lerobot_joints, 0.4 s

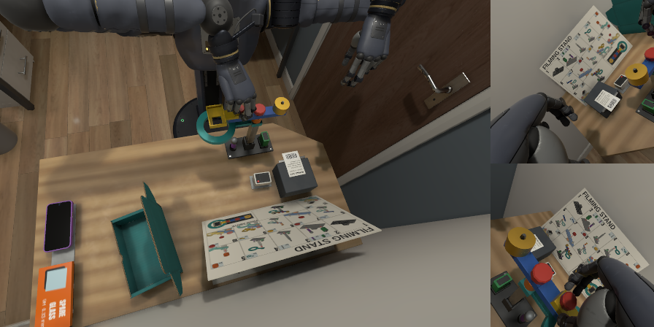R joints 132 28 -97 124 91 -72 78, 404 -6 266, 1 -2 -100, 93 36 0, 32, tips 15 23 125, 24 70 126, 6 70 125, -10 39 64, -22 40 57. L joints 120 79 -71 123 105 -94 29, 380 300 334, 0 0 -100, -94 34 0, 56, tips 15 -11 124, 24 -82 126, 6 -82 125, -10 -40 66, -21 -39 60. Torso joints 577. Base. Camera 750 -140 784, -33 20 -92, 24 96 12
{"right_j1.pos": 131.6, "right_j2.pos": 28.0, "right_j3.pos": -97.3, "right_j4.pos": 123.6, "right_j5.pos": 91.1, "right_j6.pos": -71.7, "right_j7.pos": 77.9, "right_grip.pos": 34, "right_thumb_x.pos": 15.0, "right_thumb_y.pos": 23.0, "right_thumb_z.pos": 124.5, "right_index_x.pos": 23.9, "right_index_y.pos": 70.5, "right_index_z.pos": 125.6, "right_middle_x.pos": 5.9, "right_middle_y.pos": 70.4, "right_middle_z.pos": 125.4, "right_ring_x.pos": -9.9, "right_ring_y.pos": 39.5, "right_ring_z.pos": 63.8, "right_little_x.pos": -21.8, "right_little_y.pos": 39.8, "right_little_z.pos": 56.8, "left_j1.pos": 119.6, "left_j2.pos": 79.5, "left_j3.pos": -71.0, "left_j4.pos": 123.2, "left_j5.pos": 104.8, "left_j6.pos": -93.5, "left_j7.pos": 29.3, "left_grip.pos": 59, "left_thumb_x.pos": 14.9, "left_thumb_y.pos": -11.1, "left_thumb_z.pos": 124.4, "left_index_x.pos": 23.9, "left_index_y.pos": -82.4, "left_index_z.pos": 125.7, "left_middle_x.pos": 6.1, "left_middle_y.pos": -82.4, "left_middle_z.pos": 125.2, "left_ring_x.pos": -10.1, "left_ring_y.pos": -40.1, "left_ring_z.pos": 65.8, "left_little_x.pos": -21.2, "left_little_y.pos": -38.7, "left_little_z.pos": 59.8, "t1.pos": 576.8, "forward.pos": 0.0, "left.pos": 0.0, "turn_left.pos": 0.0}

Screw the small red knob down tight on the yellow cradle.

{"right_j1.pos": 112.1, "right_j2.pos": 36.4, "right_j3.pos": -82.9, "right_j4.pos": 116.7, "right_j5.pos": 104.5, "right_j6.pos": -64.7, "right_j7.pos": 17.2, "right_grip.pos": 34, "right_thumb_x.pos": 14.8, "right_thumb_y.pos": 22.9, "right_thumb_z.pos": 124.5, "right_index_x.pos": 23.9, "right_index_y.pos": 69.8, "right_index_z.pos": 125.6, "right_middle_x.pos": 5.8, "right_middle_y.pos": 70.5, "right_middle_z.pos": 125.3, "right_ring_x.pos": -9.9, "right_ring_y.pos": 40.5, "right_ring_z.pos": 65.8, "right_little_x.pos": -21.8, "right_little_y.pos": 39.7, "right_little_z.pos": 58.6, "left_j1.pos": 119.6, "left_j2.pos": 79.3, "left_j3.pos": -71.0, "left_j4.pos": 123.0, "left_j5.pos": 104.8, "left_j6.pos": -93.6, "left_j7.pos": 29.2, "left_grip.pos": 59, "left_thumb_x.pos": 15.0, "left_thumb_y.pos": -10.5, "left_thumb_z.pos": 124.4, "left_index_x.pos": 23.8, "left_index_y.pos": -82.5, "left_index_z.pos": 125.8, "left_middle_x.pos": 6.1, "left_middle_y.pos": -82.4, "left_middle_z.pos": 125.2, "left_ring_x.pos": -9.9, "left_ring_y.pos": -40.2, "left_ring_z.pos": 64.8, "left_little_x.pos": -21.0, "left_little_y.pos": -38.6, "left_little_z.pos": 59.8, "t1.pos": 576.0, "forward.pos": 0.0, "left.pos": 0.0, "turn_left.pos": 0.0}
